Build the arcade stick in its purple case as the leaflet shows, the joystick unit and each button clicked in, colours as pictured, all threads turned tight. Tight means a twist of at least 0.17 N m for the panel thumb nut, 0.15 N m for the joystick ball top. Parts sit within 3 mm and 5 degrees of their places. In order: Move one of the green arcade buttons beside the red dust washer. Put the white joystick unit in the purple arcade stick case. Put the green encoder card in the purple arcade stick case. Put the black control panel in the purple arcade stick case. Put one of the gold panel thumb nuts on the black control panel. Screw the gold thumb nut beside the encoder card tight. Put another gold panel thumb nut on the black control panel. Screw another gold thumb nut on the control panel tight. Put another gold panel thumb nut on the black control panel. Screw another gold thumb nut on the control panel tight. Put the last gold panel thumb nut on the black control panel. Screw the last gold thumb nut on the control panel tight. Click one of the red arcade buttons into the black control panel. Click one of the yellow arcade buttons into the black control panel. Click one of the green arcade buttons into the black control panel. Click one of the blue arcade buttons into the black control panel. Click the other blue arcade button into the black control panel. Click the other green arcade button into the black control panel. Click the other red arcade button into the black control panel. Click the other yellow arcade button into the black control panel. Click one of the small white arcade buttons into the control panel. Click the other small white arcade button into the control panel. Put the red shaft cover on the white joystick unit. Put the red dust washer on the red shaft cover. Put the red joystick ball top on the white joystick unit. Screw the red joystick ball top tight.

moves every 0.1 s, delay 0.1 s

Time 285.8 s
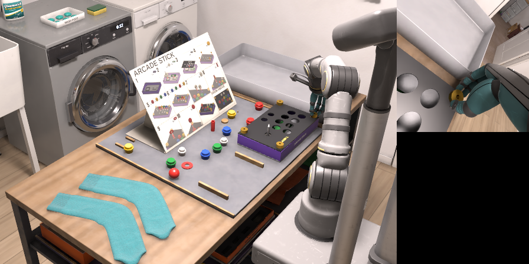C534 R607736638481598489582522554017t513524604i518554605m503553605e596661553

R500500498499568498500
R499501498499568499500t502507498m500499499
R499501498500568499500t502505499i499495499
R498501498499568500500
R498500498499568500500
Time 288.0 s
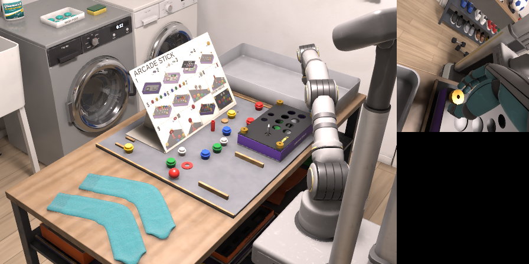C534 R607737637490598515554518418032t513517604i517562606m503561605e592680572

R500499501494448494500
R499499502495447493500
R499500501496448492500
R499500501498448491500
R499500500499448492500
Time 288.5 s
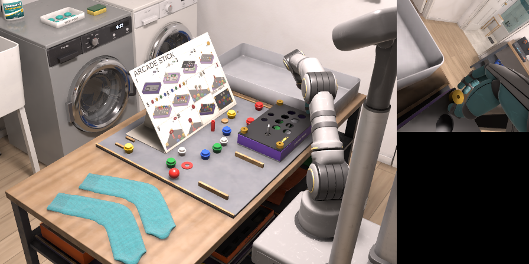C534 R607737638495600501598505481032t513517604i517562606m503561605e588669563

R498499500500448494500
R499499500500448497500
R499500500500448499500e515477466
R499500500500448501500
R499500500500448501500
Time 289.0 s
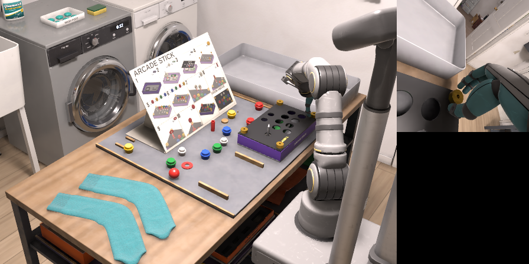C534 R607737637500600500581500558032t513517604i517562606m503561605e592658549

R499500501500448501500
R499500501500450501500
R500500501500451501500
R500500501501452500500
R500500501501451500500
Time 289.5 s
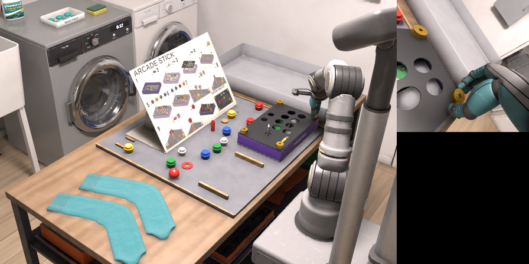C534 R607737637500600499518501598032t513517604i517562606m503561605e601655541

R499499501500450501500e555515500
R499498501500448502500
R499497501500447502500
R500497501501447502500
R499499501500447501500
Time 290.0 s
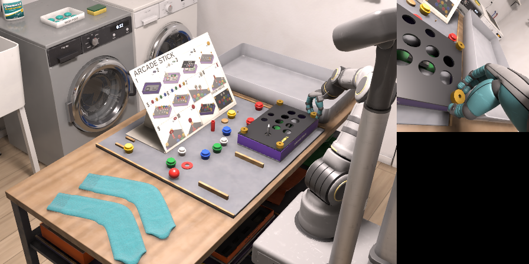C534 R607737637501600500443501582032t513517604i517562606m503561605e624665543

R500500501500448501500i500498499
R499501500500460501500t500504500i500494499m500496500
R500501500500478501500i500495500
Rt500504500m500496500
Rt500503500i500497500m500496500
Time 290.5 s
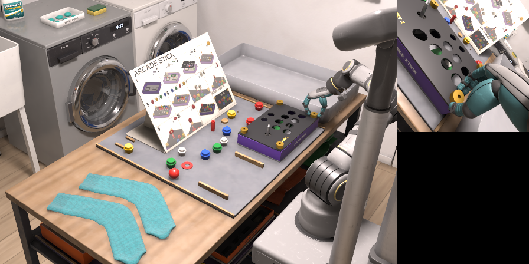C534 R607737637500600500410499543024t513521604i517557605m503558605e632677552

Rt500503500i500495500m500496500
Rt500499500i500495500m500496500
Ri501500500m500496500
Rm500496500
Rm500498500
Rt500506499i499494499
Rt501512498i499490498m501497499
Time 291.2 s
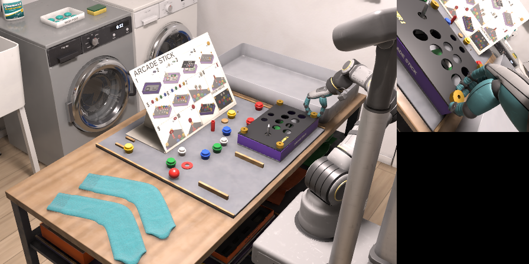C534 R607737637500600500410500544021t513521604i518554605m503553605e632677552

Rt501510498i499492498m500498498
R500499500500510500500t501511497i500492497m500497498
R500499500500523500500t501512497i500491497m500496498
R500499500500534500500t501513497i499490497
R499499500500538500500
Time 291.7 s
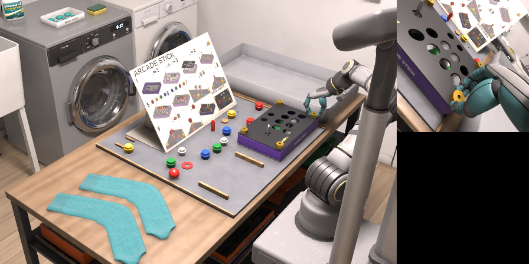C534 R607737637499600500418500558018t513523604i518553605m503553605e630672548

R500499501500540500500
R500499501500540499500
R500500500500540499500
R500500500500539500500i500490497
R500500500500539500500
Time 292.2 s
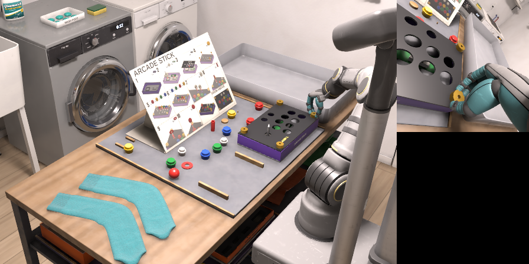C534 R607737638500600500471500596018t512523604i518553605m503553605e615659541

R501500500500539500500t502514496i500489496
R500500500500540500500t502516495i499488496m500495498
R500499500500540500500t502518494i499486495m500494498
R500499500500540500500
R501499500500540499500e479501507
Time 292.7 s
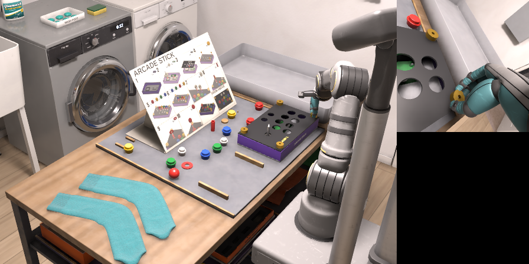C534 R606737638499600500524500597017t512524604i519552605m503553605e598655542

R502499500500540499500t503517494i498487495m501493497
R502499500500540499500
R501499499500531499500
R501499499
hold
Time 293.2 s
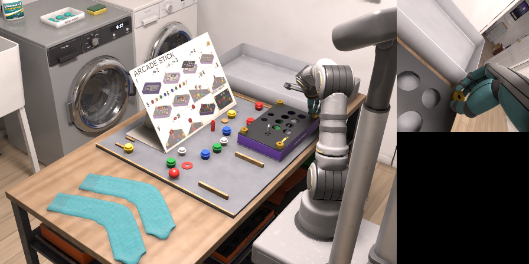C534 R607737638500600501571500570016t512524604i518552605m504553605e592657546

hold
R501499499499510500500
R501499499499518500500
R501499499500525500500
R501499498500526500500
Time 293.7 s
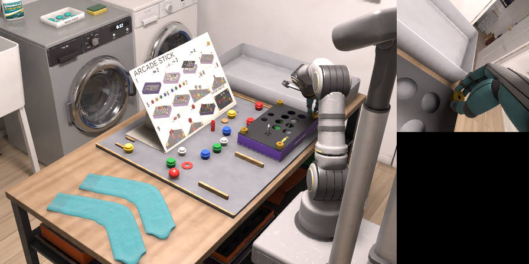C534 R607737638500600500581500559017t512523604i518552605m504553605e591658549

R501499498500526500500t505517494
R501499498499526500500
R501499498500526501500
R501499497500526501500
R500499498500527500500
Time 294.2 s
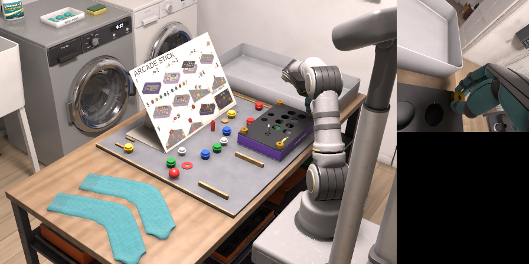C534 R607737638500600501597500524016t511524603i518550605m504554605e588663556

R500499498499525500500
R499499498499518500500t507517495i499490497m500491497
hold
hold
Rt509517495m500489496
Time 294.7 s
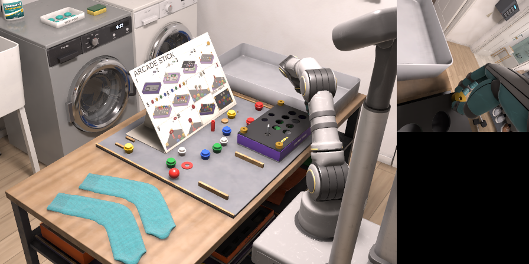C534 R607737638501600500600499497016t510524603i519549605m504556606e586667561

hold
Rt508513496i499493497m500492497
Rt500504499i500498499m500497499
Rt492495500i500502500m500501500
Rt492494501i500503501m500502500
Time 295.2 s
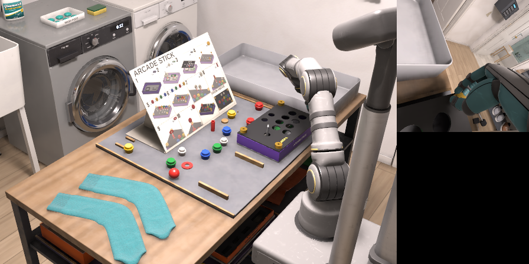C534 R607737638500600500600500496012t516527603i519548604m504556606e586667561

Rt494495501i500503501m500502500
Rt497496500i500503500m500502500
Rt499494500i500508500m500505500
Rt501495500i500512499m500505499
Rt502496500i499509500m500503499
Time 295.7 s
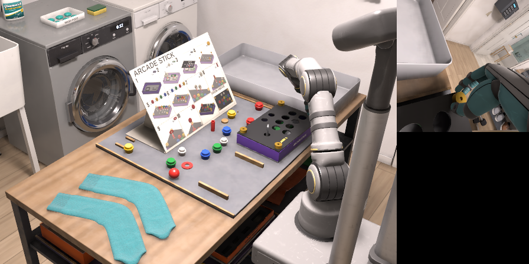C534 R607737637500600500600500496026t510520604i519555605m503560606e586667561

hold
Rt502499501
Rm500499500
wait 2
R500493500
R498486501500499500500t500498500i500502500m500503500
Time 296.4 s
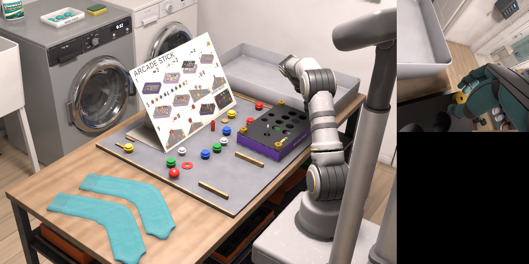C534 R607736637500600500600500496033t512517605i518562605m504561605e586667561

R485480502500494500500
R469479503500488500500
R453484504500483500500
R444491505500481500500
R439498505500479500500e488499497
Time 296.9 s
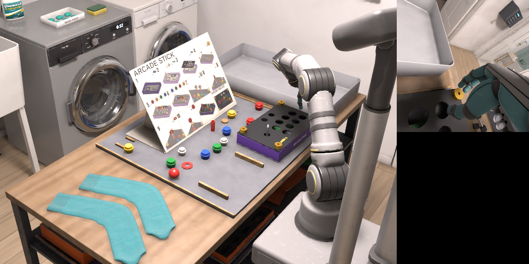C534 R596729638500600500599500511037t512515605i518564605m503564605e583665557

R438501506500478500500
R438504505500478500500
R439506506500479501500
R439508505500479500500
R442511505500479501500
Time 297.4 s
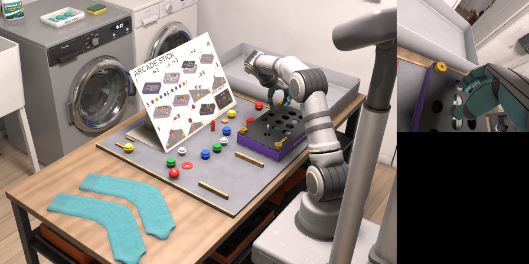C534 R566731641500600500589500545037t512515605i518564605m503564605e577667557

R451512504500482500500
R464512504500486500500
R479508502
R491504501
R498500500500499501500
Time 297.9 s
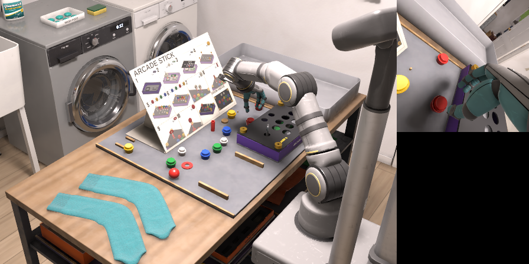C534 R551735642500600500579500561037t512515605i518564605m503564605e572670559

hold
hold
R501504501
R501509501
R501517501
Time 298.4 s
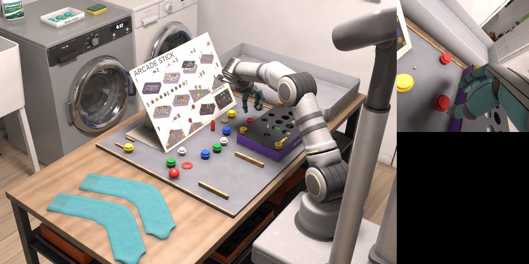C534 R551735642500600500579500562037t512515605i518564605m503564605e572670559

R501521500
R501521500
R500517500
R500513500
R500511500
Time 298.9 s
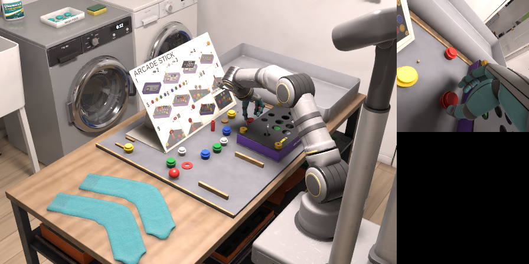C534 R551744642500600500579500562037t512515605i518564605m503564605e571672561

R500507500
hold
hold
R500500500t500504500i500498500m500497500
Rt500506500i500496500m500495500
Ri500496500
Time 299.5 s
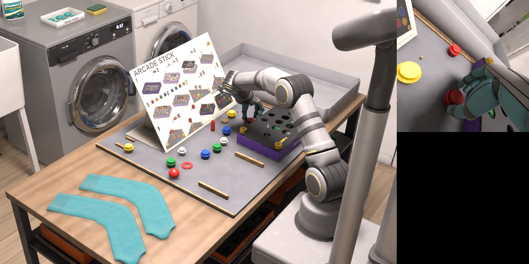C534 R551746642500600500579500562032t512517605i518562605m503562605e570672561

Rt500505500i500496500m500495500
Rt500505500i500496500m500495500
Rt500505500i500496500m500495500
Rt500505500i500496500m500495500
Rt500499500i500496501m500500499
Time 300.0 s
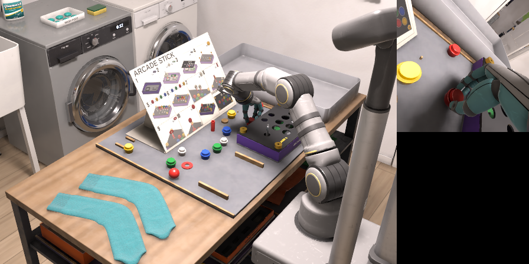C534 R551746642500600500579500562022t512523605i518557605m503557606e570672561

Rt500503499i500499500m500498499
Rt501509498i500497499m500497499
Rt501515496i500494498m500496499
Rt501511497i500495498
hold
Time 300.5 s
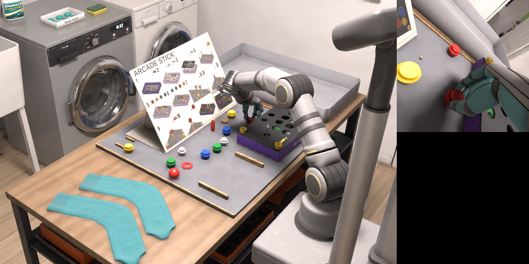C534 R551746642500600500579500562019t512525604i518557605m503556605e570672561

Ri499494498
hold
hold
R500484500
R501467499
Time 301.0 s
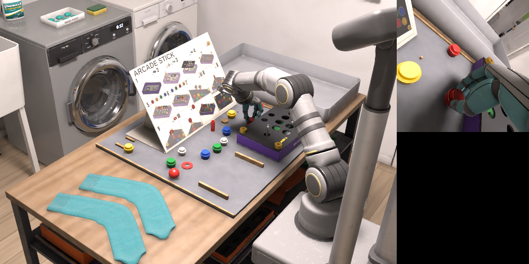C534 R551746642500600500579500562019t512525604i517557605m503555605e571672561

R507450493e513481485
R514447485
R525456472
R533470462t501510497i500493498m500496499
R539487455500499500500t501512497i500492498
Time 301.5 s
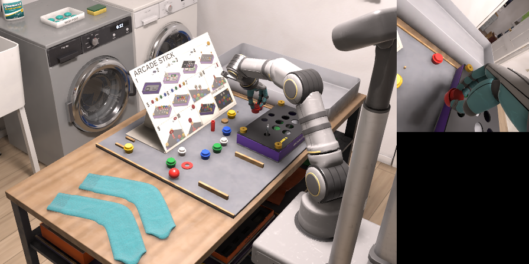C534 R557727636499600500579500562019t512525604i517557605m503555605e578661549

R540500455t502513497i500491498m500495499
R532514464
R522522476t502513496
R510520488t501513496
Rt501511497i499492498m501497499
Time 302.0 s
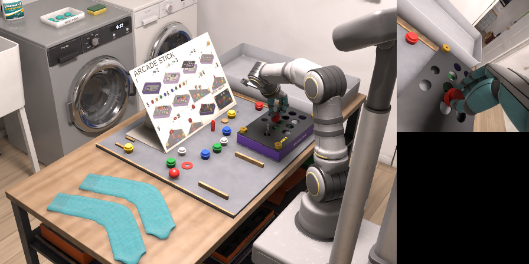C534 R571731620499600501578500563018t513525605i518556605m503555605e585653536

Rt501509497i499494498
hold
hold
R499503500499500498500
R498507499499500496500
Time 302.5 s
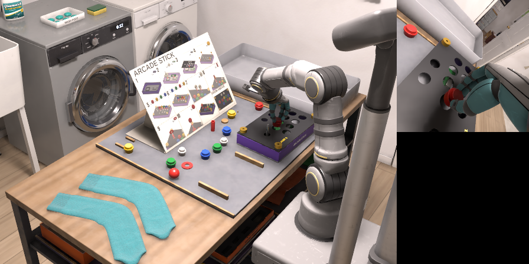C534 R571731619500600500578500563019t513525604i517556605m504555605e585653536

R497510499
R498512499500500498500
R500513500
R500515500
R500517501
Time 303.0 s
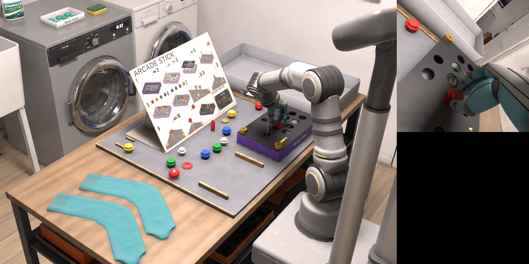C534 R571737619503600500578498563019t513525604i517556605m504555605e583655539

R500516500
R500516500t500511497m500497499
R500514500t501513497i500493499
R500505500t501515496i500492498
R500497500
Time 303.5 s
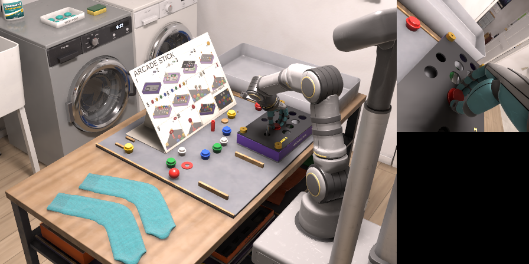C534 R571738619503600501578497563019t513524604i517556605m503555604e583655539

R500495500i500492498m500496500
hold
Rt501512497
Rt501513496
hold
Rt501510497i499494498m500497498
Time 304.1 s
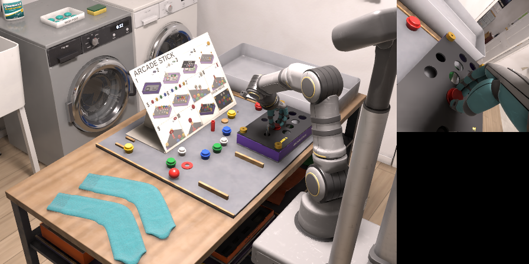C534 R571737619503600500578498562019t513525604i518557605m503555605e583655539

Rt500504499i500498499m500499499
Rt500499500i500501500m500501500
Rt500499500i500501500m500502500
Rt500498500i500502500m500503500
Rt500498500i500503500m500503500
Rt500496500i500504500m500504500
Rt500495500i500502500m500504500
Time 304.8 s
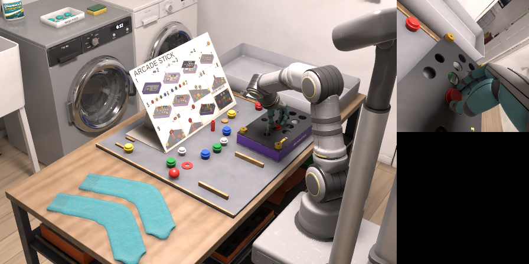C534 R571736619503600500578498562025t513522604i518560605m503558605e583654538

hold
hold
hold
hold
R499484500500497500500
R497466498500494500500t500497500i500503500m500503500
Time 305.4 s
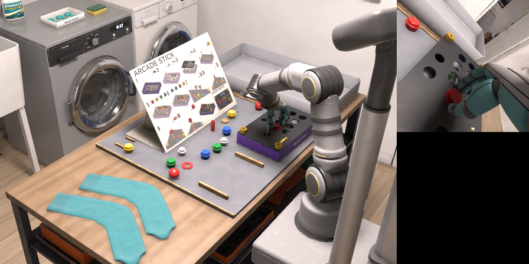C534 R571736619503600500578498563031t513518604i518561605m503561605e583654538

R493449493501488500500t500494500i500506500m500506500
R487444487501484499500
R477447479501481499500
R468453473501480499500
R460462469501480500500
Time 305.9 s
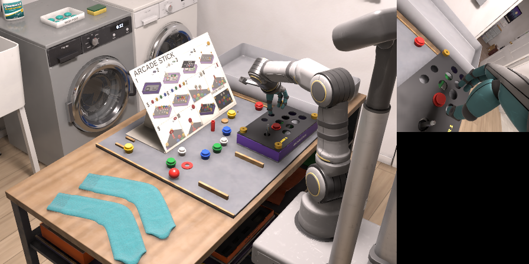C534 R564713612504600502561496579042t513512604i518567605m503567605e588651524

R454470468501480500500
R449478468500480500500
R445484469500480499500
R443489471501480500500
R441493473501480500500
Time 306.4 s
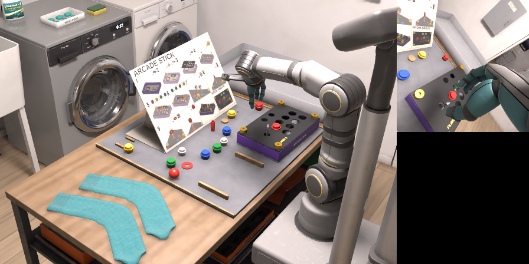C534 R541703598504600505534494594042t513512604i518567605m503567605e590650517

R440497476501480500500
R439499478501479500500
R438502481501479501500
R438504483501480501500
R437507486501480501500
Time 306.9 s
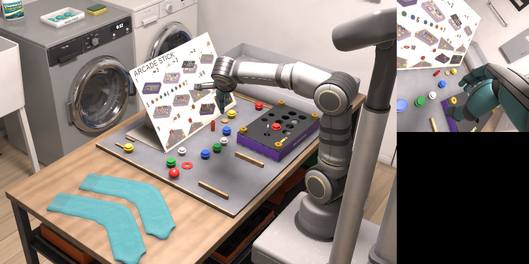C534 R517702589502600508506492600042t513512604i518567605m503567605e585651522

R437510488501480501500
R437513492501479501500
R437515495501479501500e470513528
R438519500501480501500
R439521503501480501500
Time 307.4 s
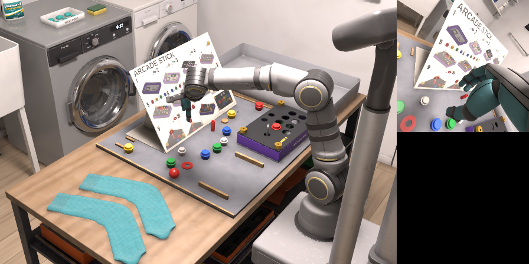C534 R489707584499600509475491596042t513512604i518567605m503567605e572656533

R441525507501480501500
R442527511501479502500
R445531516501480502500
R448534519501480502500
R451537522501480502500
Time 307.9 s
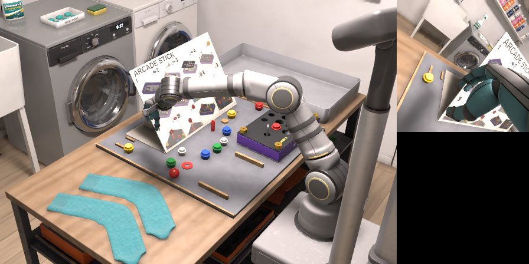C534 R463719588495599509447490584042t513512604i518567605m503567605e556669544

R455537524501480502500
R463533523501482502500
R473526519501486501500
R485515513
hold
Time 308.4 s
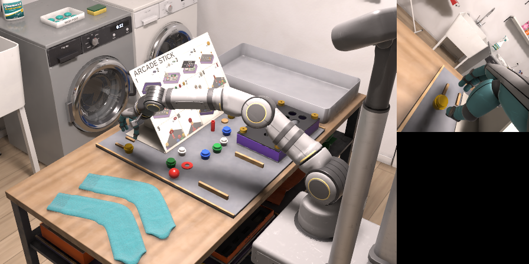C534 R446733596492599508427488567042t513512604i518567605m503567605e544688551

hold
R501499501500500501500
hold
hold
R501510502
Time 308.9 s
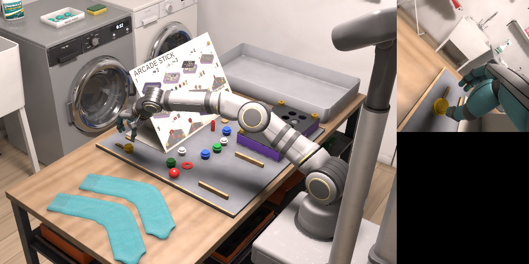C534 R445734597491599508426488567042t513512604i518567605m503567605e544688552

R501520502
R501527503
R501526502
R500523502
R500520501
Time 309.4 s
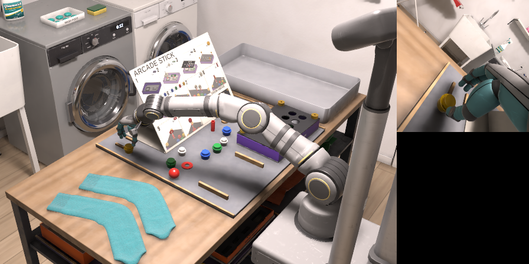C534 R445743598491599508426488567042t513512604i518567605m503567605e544690553

R500512501
R500505501
hold
Rt500504500i500498500m500498500
Rt500506500i500496500m500495500
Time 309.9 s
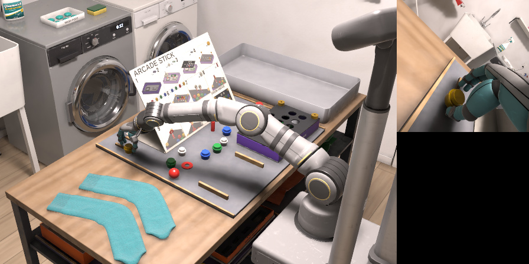C534 R445747598491599508426488567042t513512604i518567605m503567605e543692553

Ri500495500
Rt500505500i500495500m500495500
Rt500504500i500496500m500495500
Rt500504500i500496500
Rt500504500i500496500m500496500
